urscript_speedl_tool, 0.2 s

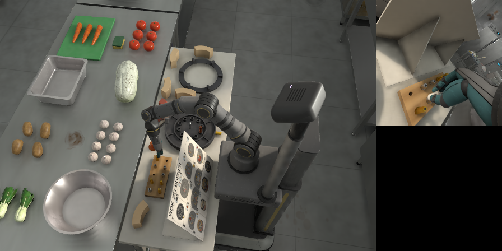R -161 1444 806, -1 100 0, 23 0 -97, 6, tips 13 29 105, 18 46 106, 3 49 105. Base. Camera 1560, -1 83 56, 100 1 0

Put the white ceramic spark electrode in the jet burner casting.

speedl(in_tool([0.175, -0.212, 0.011, 0.04, 0.01, 1.20]), a=5)
rq_move(255)
set_thumb([0.000, 0.000, 0.000])
set_index([0.000, 0.000, 0.000])
set_middle([0.000, 0.000, 0.000])
set_base([0.000, 0.000, 0.00])
